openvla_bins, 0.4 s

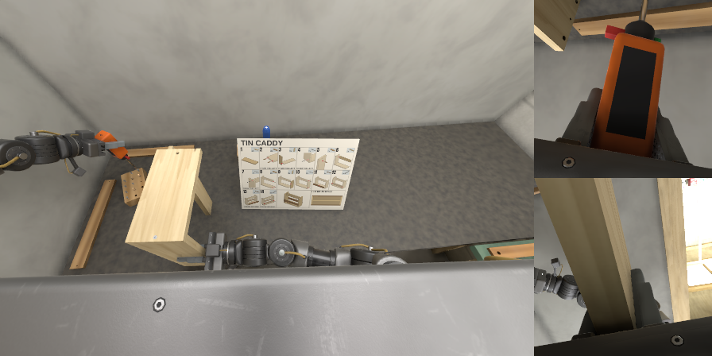R -243 221 567, -100 3 -2, 3 85 -52, 18. L -565 -134 728, 31 -27 91, -92 -33 21, 42. Base. Camera 764, 0 -53 -85

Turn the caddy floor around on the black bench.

128 128 128 128 128 128 1 128 130 130 128 128 128 75 128 128 128
